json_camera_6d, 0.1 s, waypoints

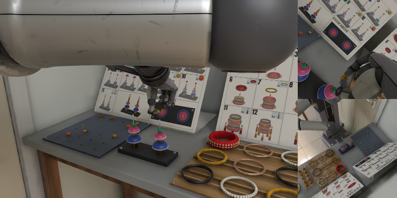R 22 36 654, -8 93 37, 57 -26 78, 3, tips 15 28 90, 15 49 91, 6 37 54, -8 35 49. Base. Camera 1143, -3 -96 -29
{"arm": {"position": [0.022, 0.036, 0.654], "rotation": [-0.817, -0.271, 0.509, 0.572, -0.259, 0.779], "gripper": 0.003, "thumb": [0.015, 0.028, 0.090], "index": [0.015, 0.049, 0.091], "middle": [0.006, 0.037, 0.054], "ring": [-0.008, 0.035, 0.049]}, "base": [0.000, 0.000, 0.000]}

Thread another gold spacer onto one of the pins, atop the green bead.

{"arm": {"position": [0.027, 0.039, 0.646], "rotation": [-0.831, -0.265, 0.489, 0.550, -0.261, 0.793], "gripper": 0.000, "thumb": [0.015, 0.031, 0.088], "index": [0.016, 0.045, 0.090], "middle": [0.006, 0.037, 0.055], "ring": [-0.008, 0.035, 0.049]}, "base": [0.000, 0.000, 0.000]}
